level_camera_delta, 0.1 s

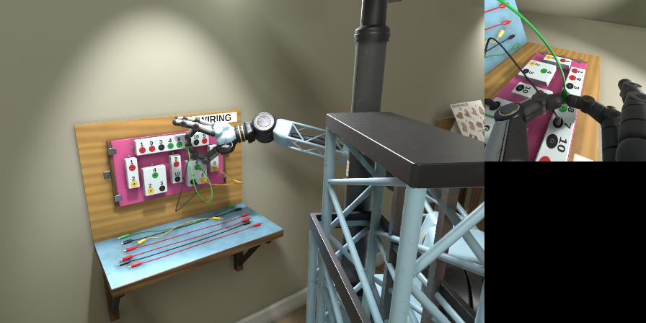R -195 278 1109, -98 22 -2, -22 -97 -15, 4, tips 0 -17 159, 30 103 173, 0 11 161, -30 94 177. Base. Camera 1342, 0 29 96, 100 1 0

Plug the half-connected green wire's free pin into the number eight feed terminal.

R493501514498492499496t500509494i500496502m500487493r500500499 B500500500
